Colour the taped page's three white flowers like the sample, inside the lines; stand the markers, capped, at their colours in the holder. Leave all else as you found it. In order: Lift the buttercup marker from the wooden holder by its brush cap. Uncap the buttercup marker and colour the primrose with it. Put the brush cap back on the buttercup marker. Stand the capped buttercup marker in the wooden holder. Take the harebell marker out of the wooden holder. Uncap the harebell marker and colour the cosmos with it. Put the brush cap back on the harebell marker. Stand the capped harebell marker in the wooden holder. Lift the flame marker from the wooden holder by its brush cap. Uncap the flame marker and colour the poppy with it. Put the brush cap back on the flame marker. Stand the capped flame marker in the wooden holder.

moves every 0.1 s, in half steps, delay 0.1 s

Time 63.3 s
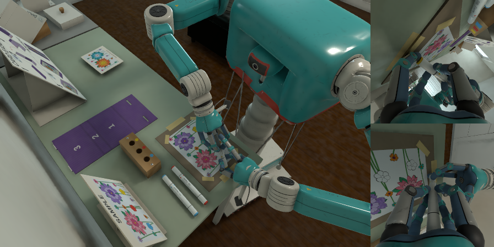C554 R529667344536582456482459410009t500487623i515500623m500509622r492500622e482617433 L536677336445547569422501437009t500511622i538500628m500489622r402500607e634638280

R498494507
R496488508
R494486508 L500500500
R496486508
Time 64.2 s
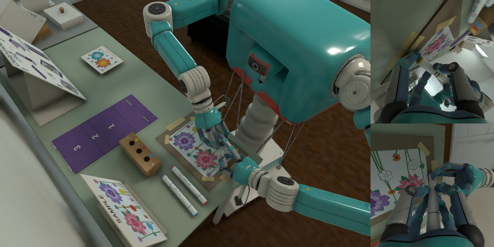C554 R528665345536582455482459410009t500487623i515500623m500509622r492500622e480616435 L536677337445547569422500437009t500511622i538500628m500488622r402500607e633638280

R490472514
R488470514
R490472514
R491476511
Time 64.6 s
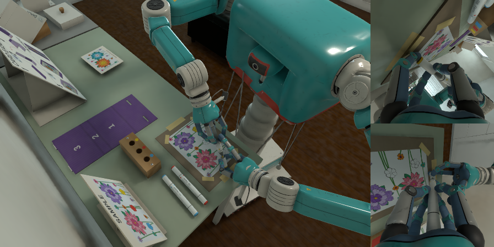C554 R526659348536582456482460410009t500487623i515500623m500509622r492500622e479613438 L536677336445547569422500437009t500511622i538500628m500489622r402500607e634638280

R496486506
hold
hold
hold
hold
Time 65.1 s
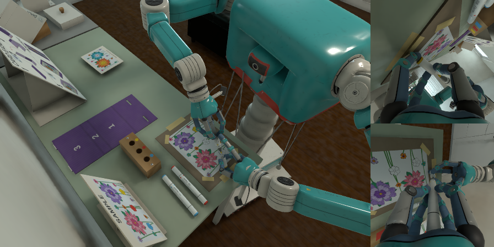C554 R525658349536582456482460410009t500487623i515500623m500509622r492500622e478613439 L536677336445547569422500437009t500511622i538500628m500489622r402500607e634638280

hold
R500498500
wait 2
R503504495
R505512490
R509518489
R511520488
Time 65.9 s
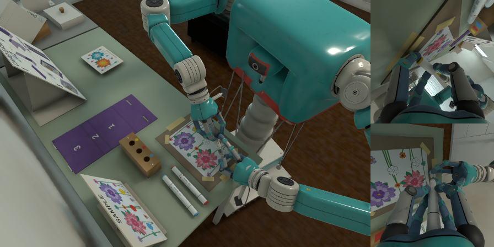C554 R525660347536582456482460410009t500487623i515500623m500509622r492500622e479614437 L536677336445547569422500437009t500511622i538500628m500489622r402500607e634638280

R513520487
R511520488
R510518491
R508516491
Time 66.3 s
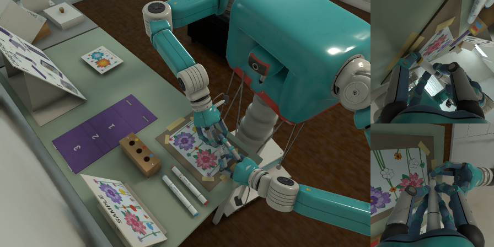C554 R528665345536582456482460410008t500487623i515500623m500509622r492500622e481617435 L536677336445547569422500437009t500511622i538500628m500489622r402500607e634638280

R508514491
R506512492
R506512494
R508514493e506502492
